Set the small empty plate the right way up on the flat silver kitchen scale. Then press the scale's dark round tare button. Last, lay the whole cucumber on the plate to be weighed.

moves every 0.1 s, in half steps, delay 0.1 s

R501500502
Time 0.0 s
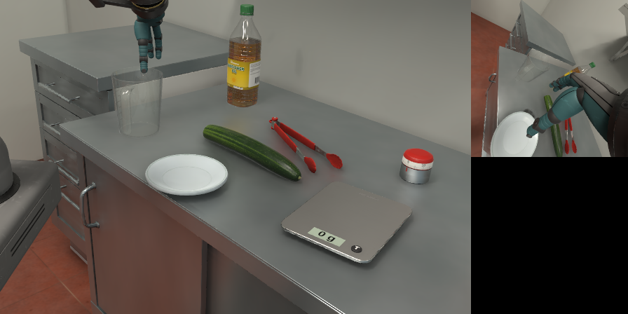C526 R463567488500600500503500600081t513490603i518589604m503590605e404496419

R501506502498494501500t500506501i500494501m500494500
R499514503492486500500t500511501i500489501m500488500
R497534503483470499500t500511501i500488501m500488500
R494556506472452496500t500512500i500489500m500488500
R490576507462436493500t500511500i500489500m500488500
R488588508457426490500t500512500i500490500m500488500
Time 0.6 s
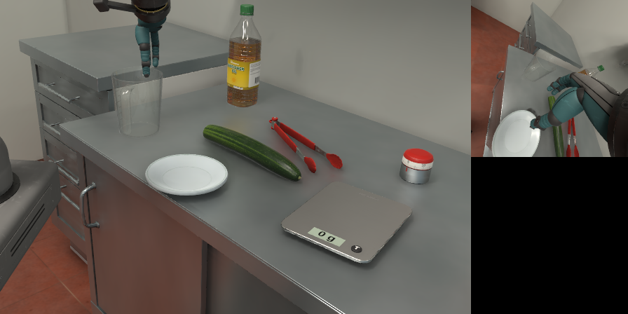C526 R463572488502600491487509599058t513504605i518574606m503575605e409497425

R485594507455420485500t500512500i500489500m500488500
R483596505456418480500t500511500i500488500m500488500
R481598506459416475500t500510500i500494500m500495500
R480598504461416470500t500503500i500495500m500495500
R480598502465416467500t500503500
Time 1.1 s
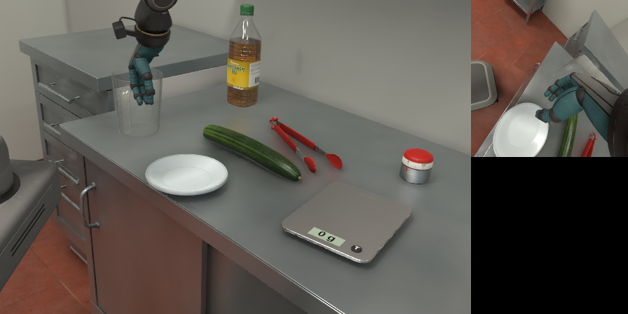C526 R460590488524592470443539573027t513520605i518559606m503559605e416500439

R481596500470418463500t500503499i500495499m500497499
R483588499476426463500t501511498i500492498m500496499
R485576500481434466500t500501500i500500499m500499500
R487558500487448473500i500503500m500501500
R492542500492462482500i500504501
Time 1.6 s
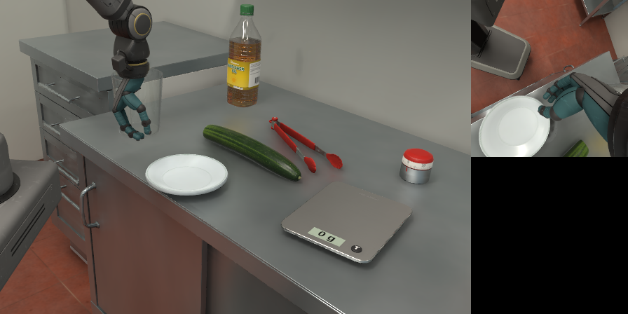C526 R458606488559577475429564530016t513525604i518554604m503555605e416503447

R494526500496478489500m500501500
R498514501498488494500
hold
hold
R500500500
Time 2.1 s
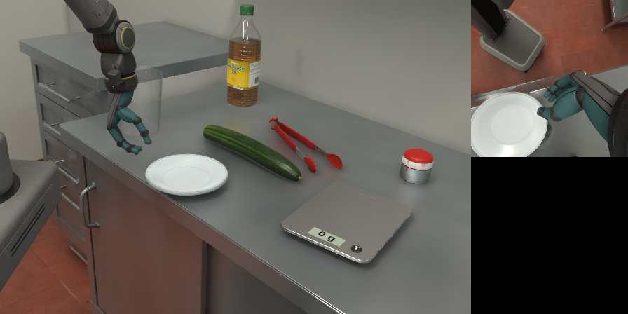C526 R458611488567572482430569519022t513522605i518557605m503557605e415503449

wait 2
R502504499
R504512499
R506528498
R510544499
R514554498
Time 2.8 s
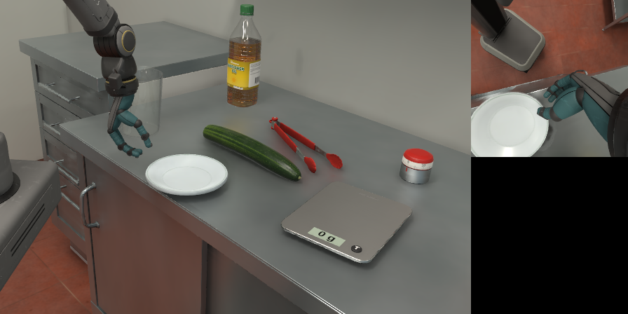C526 R458614488567572481430569519022t513522605i518557605m503557605e416504451

R518554497
R524544495
R531530492
R533516492499500498500
R533508492498500492500
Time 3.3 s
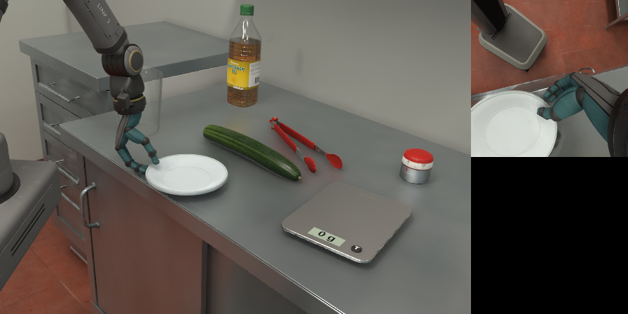C526 R463622487567572481430569519021t513522605i518557605m503556605e421508455

R521504493495500485500
R510504497492500473500t500501500
R498504501489500464500t500506500i500495500m500497501
R492506502489500457500
R490506503489500457500t500505500i500495500m500498501
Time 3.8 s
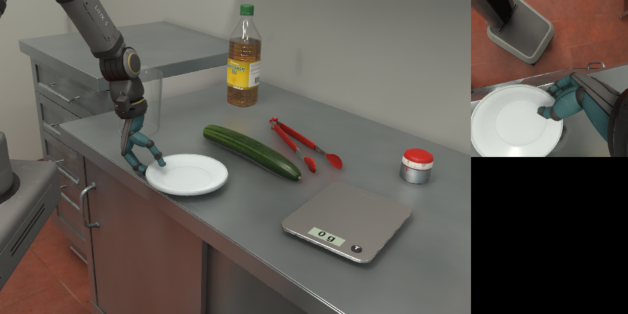C526 R465622486577560478442580515013t513526605i518553605m504550604e415510460

R491502505490500461500t500505500i500495500m500497501
R493500504493500471500t500505500i500495500m500497501
R497498503493500479500t500505500i500495500m500496501
R501486502495500483500t500505500i500494500m500496500
R500470500495500483500t500500499i500494500m500501500
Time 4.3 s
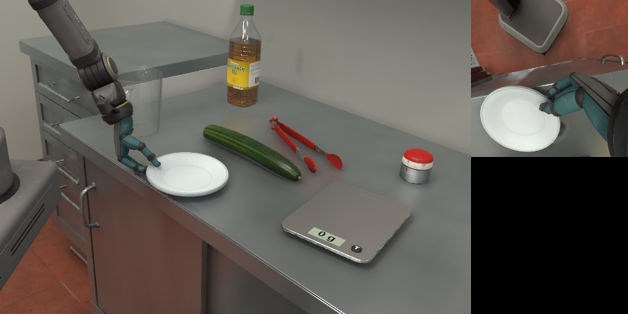C526 R464621487587543476458590511002t513531605i518547606m504545606e404513466

R498452501493500479500t501510497i500494498m500497498
R496440501492500475500t503525488i499486492m500492495
R496440501492500475500t505537478i498478486m501487493
R499450503493500479500t506539475i497477486m501486493
R498466501495500485500i496479487
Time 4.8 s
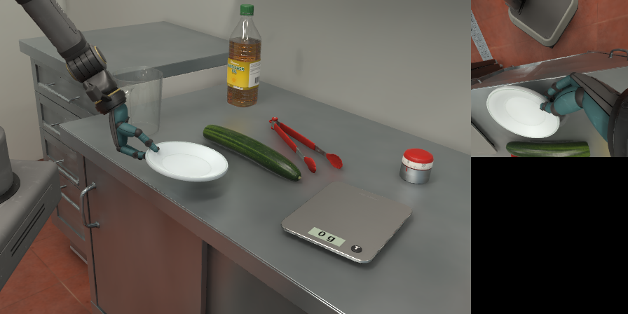C526 R464611487592530475471595508000t512533604i518544605m501544605e396511463

Ri498478487
R500492500m502487492
Rt507537476i498477486
hold
hold
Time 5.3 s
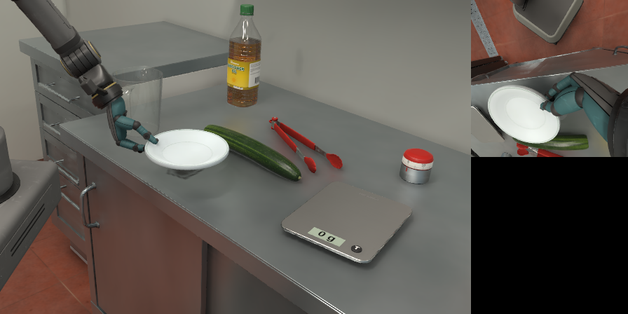C526 R464609487593526474475597507000t512533604i518544605m503544605e395511462

R510500497
R523500493
R547500483
R571498474
R597498463
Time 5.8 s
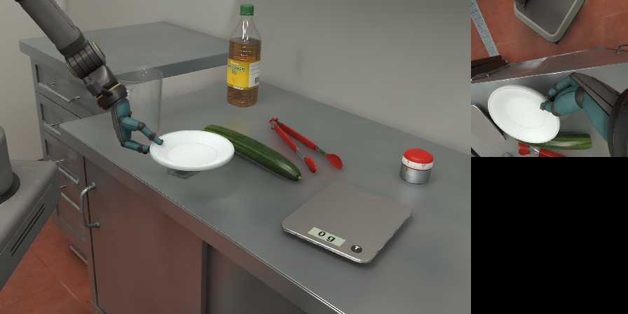C526 R469609485593526474475597506000t512533604i518544605m503544605e397511463

R616498455500502500500
R629498451
R633498450
R635498449
R635498449
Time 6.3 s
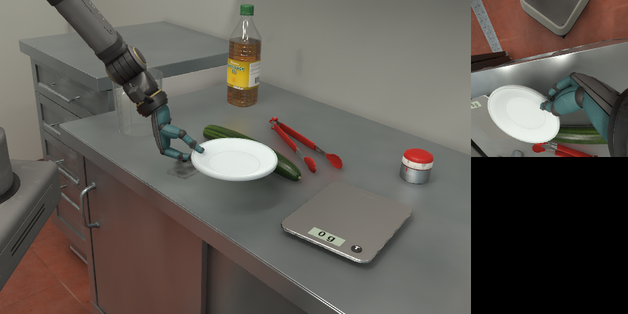C526 R492609476593526473475596507000t512533604i518544605m503544605e410513465

R635498449501502497500
R634498448
R634498448
R633498448500500500500
R631498449
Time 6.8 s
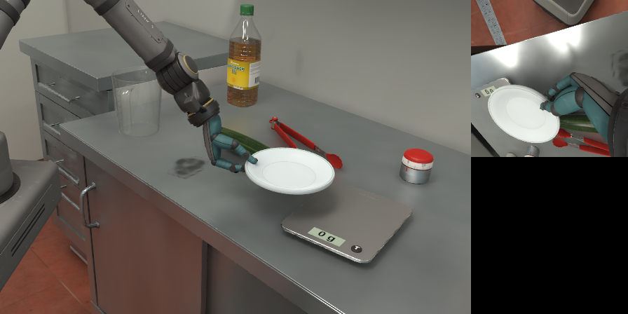C526 R518609467593526472475597507000t512533604i518544605m503544605e428518463

R626500452501500502500
R612504457501502504500
R596508464502502508500
R571514472504500511500
R552520479507500515500
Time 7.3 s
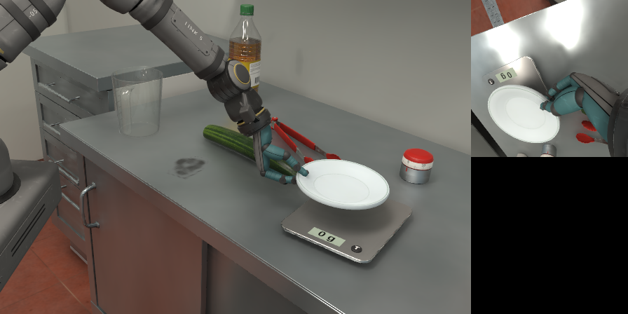C526 R539610459591529471472596508000t512533604i518544605m503544605e445524455

R532526488508500518500
R517528495508500520500
R508526500508500525500
R506522498508500527500
R506516498510500531500
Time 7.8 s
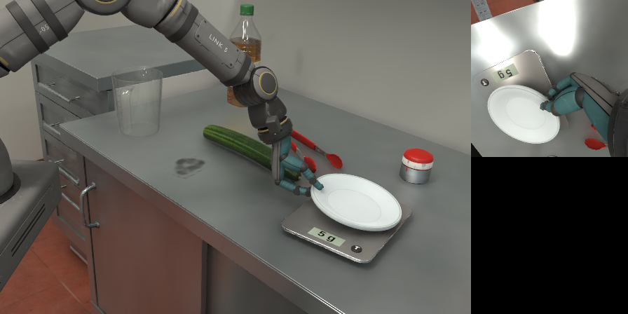C526 R543615457586543473459590513000t512533604i518544605m503544605e453528448

R508510498511500534500t504530484i498482491m502490495
R508504500514500538500t501510496i499493497m501496498
R510500497514500538500t500499501i500500499m499500500
R510498497513500536500t499498500i500500499m498500499
R508498498510498531500t500497500i500500499m499501499
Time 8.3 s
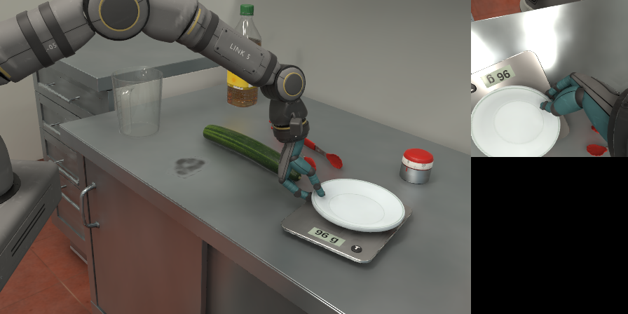C526 R544617457573564477439577519002t512532605i518547605m503546605e460535440

Rt500498499i500501500m499502499
Rt500495500i500505500m499506500
R500498500501500504500t500490500i500511500m500510500
Rt500492500
Ri500506500
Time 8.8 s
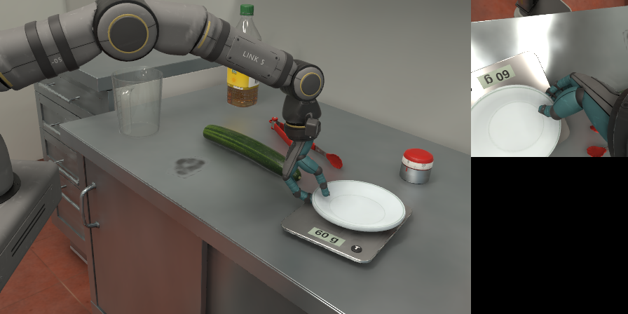C526 R545617457567571479432571520019t512523604i518556605m503554605e463540439

Ri500501500
Rm501503501
R491500505
R481498506
R470496511500502500500m501503501
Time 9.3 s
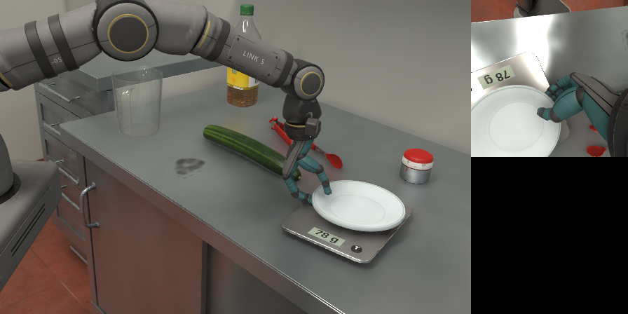C526 R544617457567571479432570521022t512522604i518557605m504556605e462539439

R461492514501504502500m500502501
R459476515502514508500m499500500
R461460514506526513500t500496501i500504501m499503500
R468450504510542520500t500491500i500509500m500508499
R473452494514558525500t500486500i500514500m500514499
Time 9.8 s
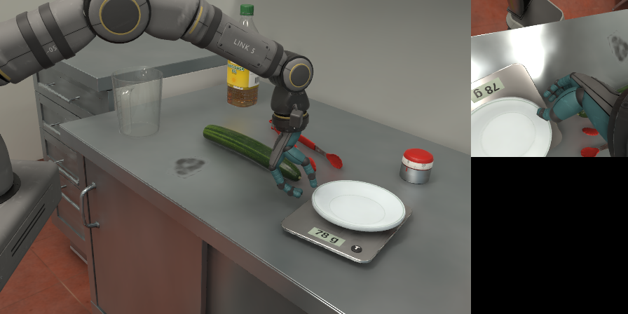C526 R537613459561575474432567530030t512518605i518561605m503561605e460533439

R479464481517576528500t500483500i500517500m500517500
R485478473521588527500t500485500i500514500m500514500
R492490469525596526500m500509500
R499494471528600523500
R509498474531600520500
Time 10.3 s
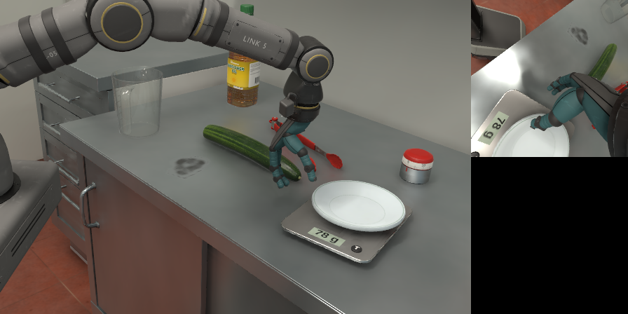C526 R533609454528587460450549572067t512500604i518579605m503579605e463537435

R518498478534602515500
R531498478536602508500
R541498477537602503500
R552498471537602499500
R561498466536600495500
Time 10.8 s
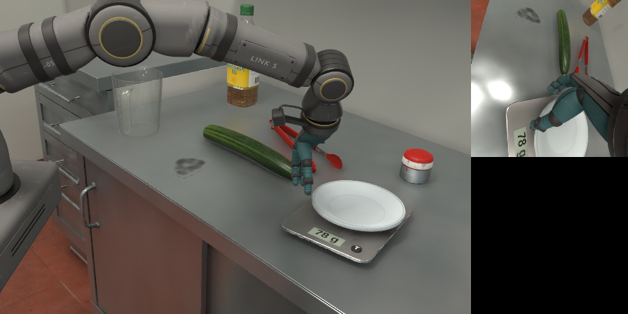C526 R538609450499596474506527596068t512499604i518579605m503580605e464539426

R569498460534602489500
R575500451533602485500
R580500441531602480500
R583500430528600477500
R582502420523598472500
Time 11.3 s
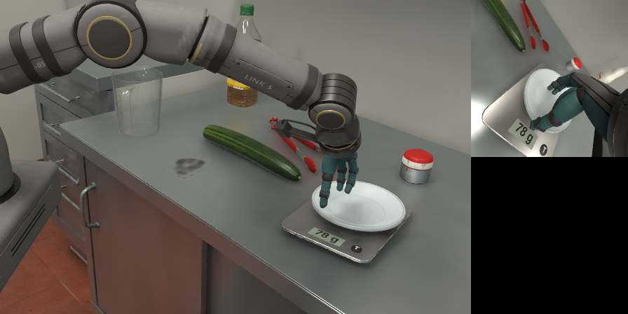C526 R552609441498600498567503574068t512499604i518579605m503580605e464536419

R578504415518592471500
R565510419513580473500
R549518430508564479500
R531530453503544484500
R518538471501526491500
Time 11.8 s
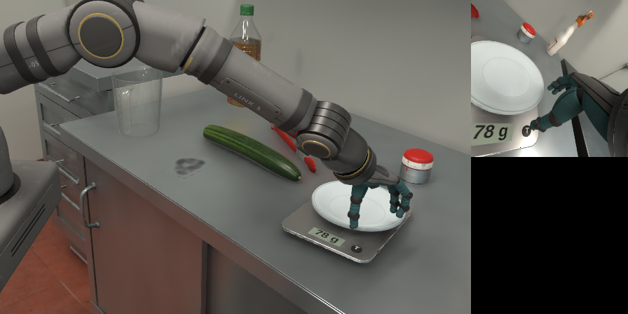C526 R565611427514599505594485531068t512499604i518579605m503580605e463536416

R508542487
R503542495
R500536500
R499528503
hold
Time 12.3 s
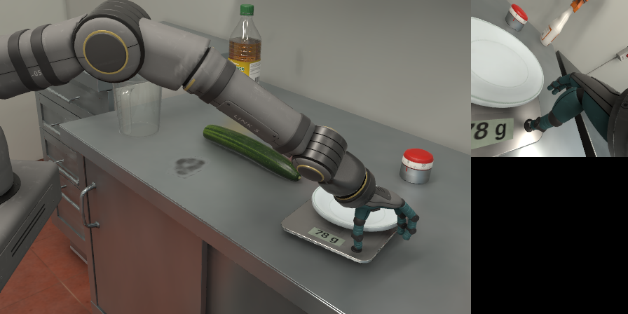C526 R566619425516599505595483526068t512499604i518579605m503580605e465540415

hold
hold
Rt501500500
hold
hold
R501498504
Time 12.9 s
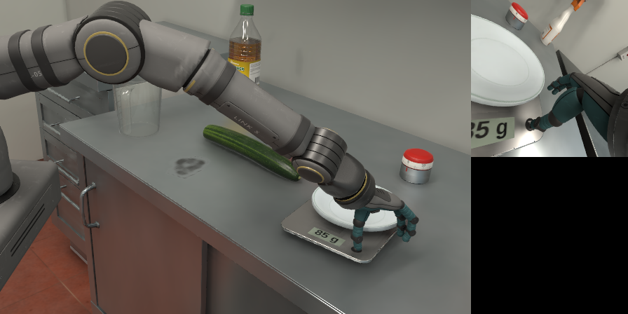C526 R566619425516599504595484526067t513499604i518579605m503580605e465541415

R499482504
R498458507
R494434514501498497500t500499500
R483428533499494498500
R469438556500490500500
R450460587499486503500
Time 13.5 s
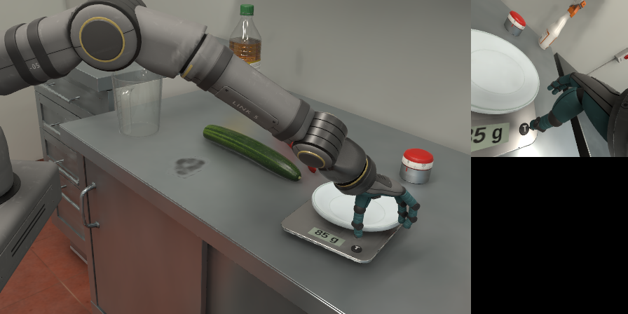C526 R565610428516599505595483527068t513498604i518579605m503580605e462533417

R434478611499482504500t500501500
R425490628497480505500
R420496634497478505500
R420498638497478505500
R419498636498478507500
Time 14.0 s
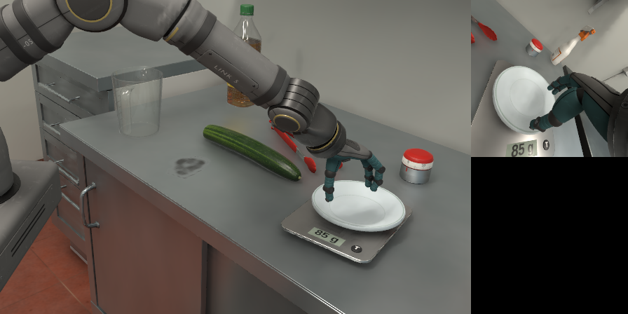C526 R552606449514599505591485539067t513499604i518579605m503580605e456523423

R417498637498478507500
R417500637498478507500
R418500639497478505500
R419500636497478505500
R420500638497478505500
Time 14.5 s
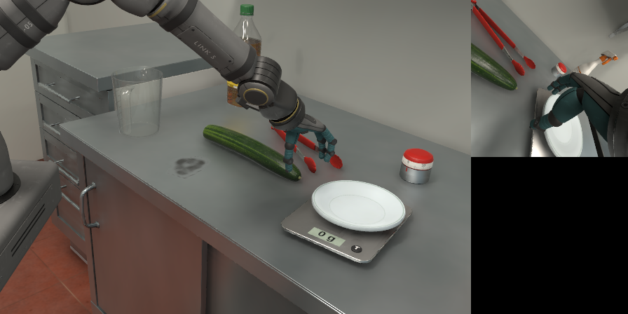C526 R536606474509599505585489551067t513499604i518579605m503580605e450518434

R419500636497478505500
R421500636497478505500
R423500631497478503500
R430500618497480503500
R439500601497484503500
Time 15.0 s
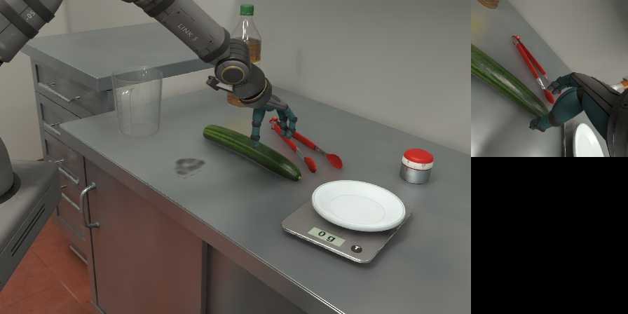C526 R521607500505600505577493563067t513499604i518579605m503580605e444517447

R454498575499488503500
R468498552499492503500
hold
R492500515
hold
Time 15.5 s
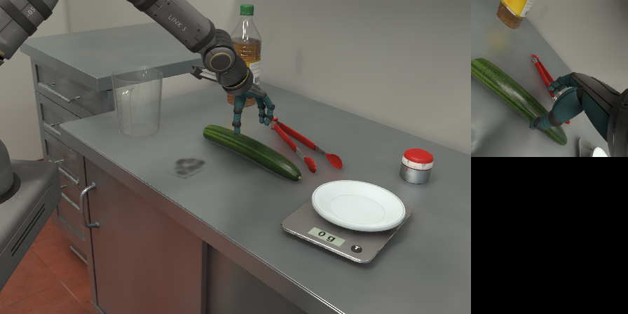C526 R514606512504600504573495569067t513499604i518579605m503580605e441518453

hold
hold
hold
R499506503t500506500i499495500m500495500
R499514503
R498530507t500506500i500495500m500495500
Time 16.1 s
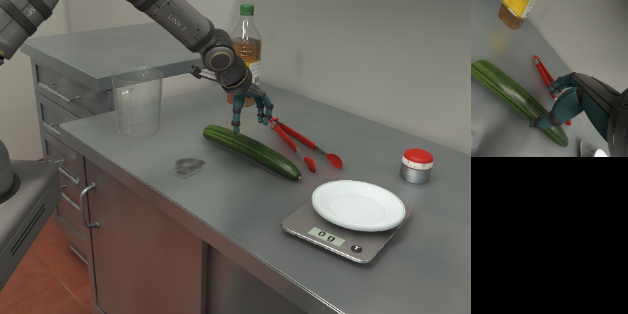C526 R513607513504600504572495569060t513503604i518575605m503576605e441519453

R498544507i500498500m500499500
R499554509t500511500i500493500m500496500
R496558508t500502500i500498500m500499500
R498554507t500499500m500498500
R499548503t500498500i501500500m500497500
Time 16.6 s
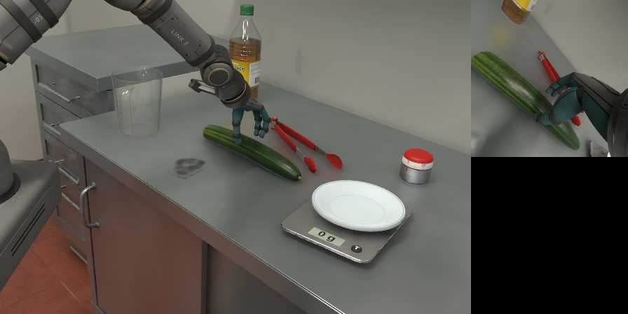C526 R513617514503600503572495569050t513509604i518571605m503573605e445523454

R501538502i500499500
R500528500
hold
hold
hold
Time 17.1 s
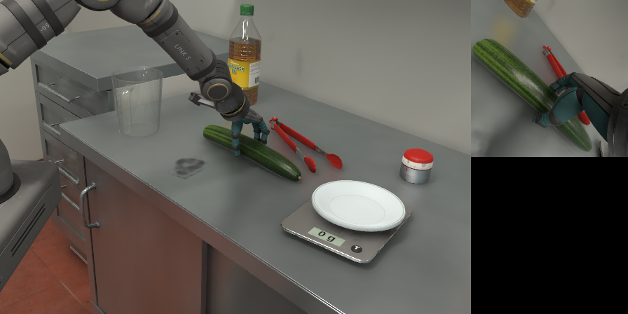C526 R513622514504600504572495569049t513508604i518570605m503570605e448526454

Rt500503500i500497500m500497500
Rt500505500i500495500m500495500
Ri500495500m500495500
Rt500505500i500499500m501500500
Rt500503500i500498500m500499500
Rt500513498i500492499m500496499
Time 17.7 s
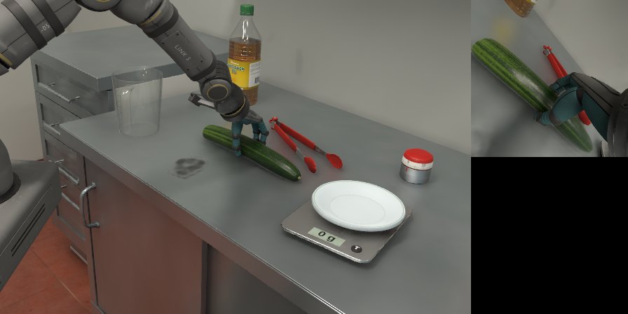C526 R513622514503600504572495569039t513514604i518566605m504566605e448526454

Rt501521495i500485497m500492498
Rt502523495i500484497m500491498
Rt502524494i499483497m500490498
R501490502m500490498
R500478500
R500456500
R498436501
R500422500e459464509
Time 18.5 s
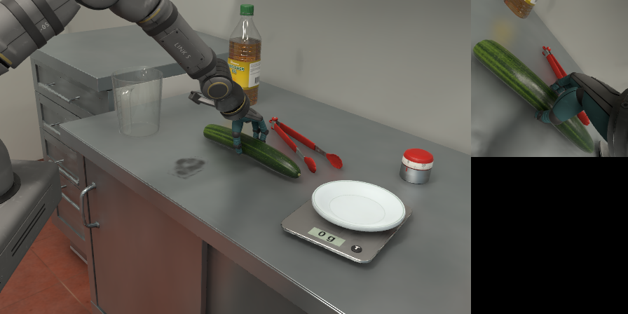C526 R513619514503600504572495569036t513515604i517564605m503564605e446524454

R500422500e459466509
R500434500e464472507
R498450501e476480503
R500470500500502500500e485488500
hold
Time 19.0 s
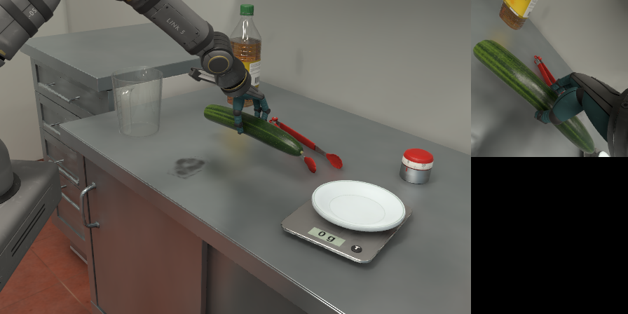C526 R513607514503600504572495569036t513515604i517564605m503564605e440519455

R500492500
hold
hold
hold
R506496492
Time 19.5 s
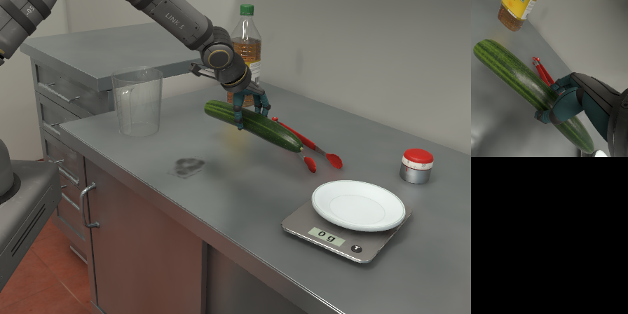C526 R513606514503600504573495568036t513515604i517564605m503564605e439518455

R513496481500504500500
R532494461500508500500
R546494440500512500500
R564494417500518500500
R576494401500520500500
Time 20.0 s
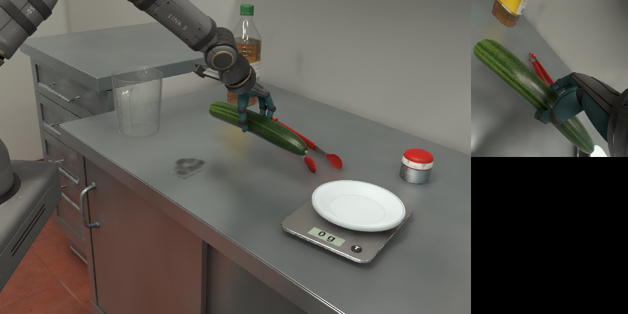C526 R518606508504600503576495565036t513515604i517564605m503564605e442518452

R585492390500522500500
R588492387499524498500
R590492384499524498500
R588492385499524498500
R588492385500524500500
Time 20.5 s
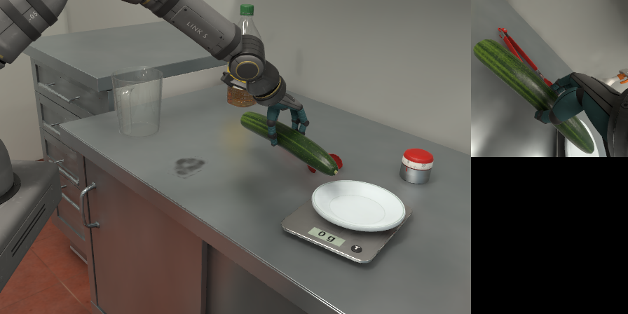C526 R534605488504600503584495553036t513515604i517564605m503564605e448521446

R590490384500524500500
R590492384500524500500
R588492385500524500500
R582494393499522498500
R573498404499520498500
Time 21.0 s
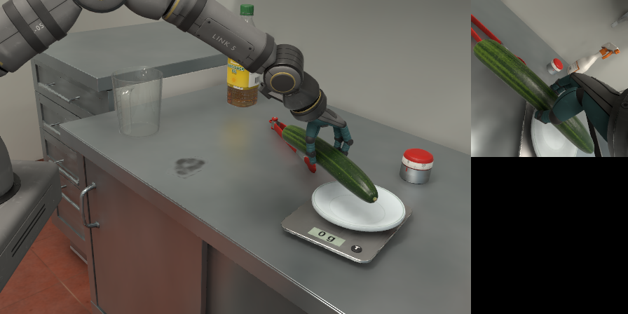C526 R551604466504600502592495540036t513515604i517564605m503564605e456528440

R559506421499516498500
R547512437500514500500t501525493m500492498
R532520456
R519526475500506500500
R509530489
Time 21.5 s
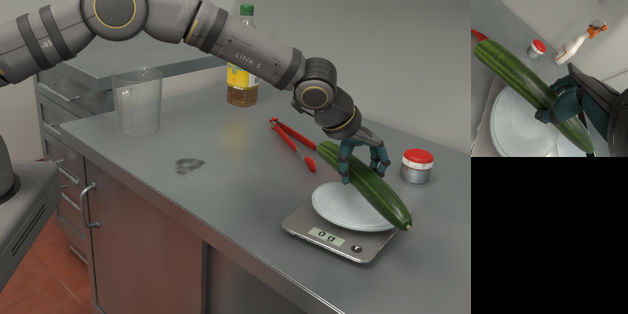C526 R562606452504600502595495530036t513515604i517564605m503564605e462536436

R503530497
R500524500
R498516501
R498508501
hold
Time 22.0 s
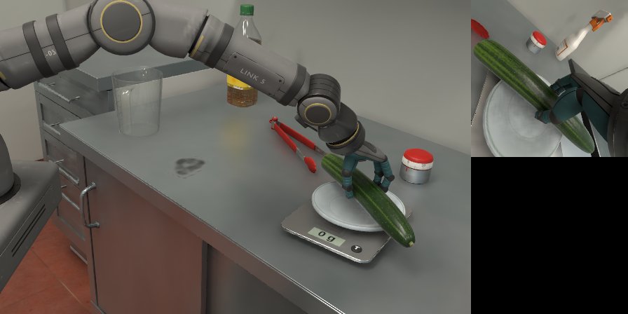C526 R563612451505600502595495530036t513515604i517564605m503564605e463539436

hold
hold
R498502501t500512498i500492499m500496500
Rt500499500i500499500m500499500
Ri500501500m500501500
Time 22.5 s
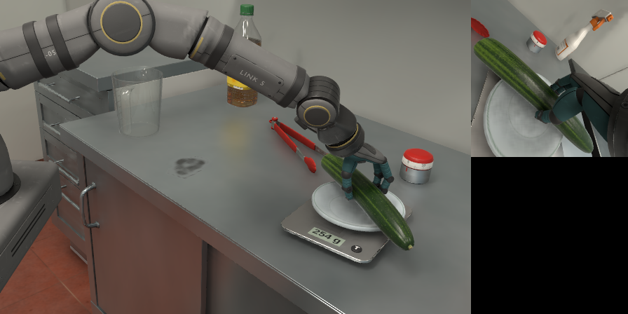C526 R563612451505600502595495530037t513515604i517564606m503565605e463539436

Rt500499500i500501500m500502500
Rt500499500i500502500m500503500
Rt500498500i500503500m500503500
Rt500494500i500505500m500504500
Rt500496500i500504500
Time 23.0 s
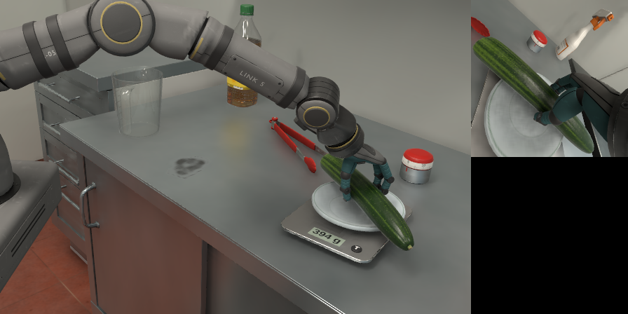C526 R563612451505600502595495530044t513511604i517567606m503568605e463539436

hold
Rt499500500
R499494503t500495500i500505500m501505500
R499488503t500491500i500509500m501509500
R499472503
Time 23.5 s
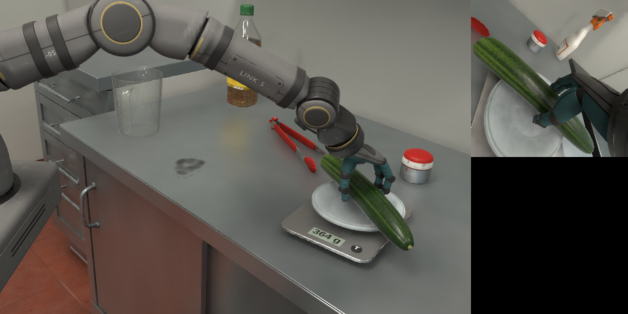C526 R563612451505600502595495530054t512506605i517573606m503573605e463539436

R500456500m500505500
R496438499
R489426499
R474418498
R456412495
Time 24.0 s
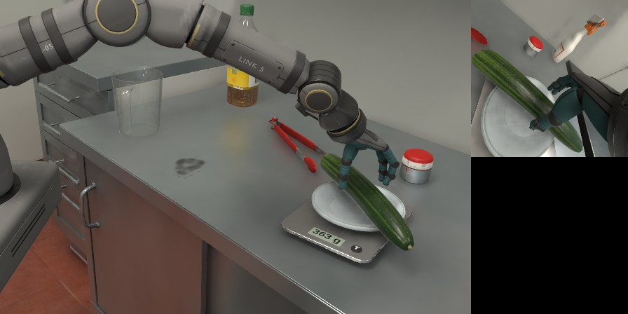C526 R562603451505600502595495530068t513499605i517579606m504579605e460533436

R439410492
R423410488
R421418487
R426428490
R439444492
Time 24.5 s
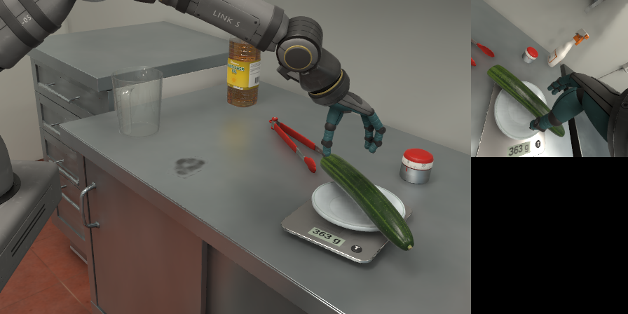C526 R550586449505600502595495530068t513499605i517579606m504579605e448516435

R456460495
R472474496
hold
hold
hold
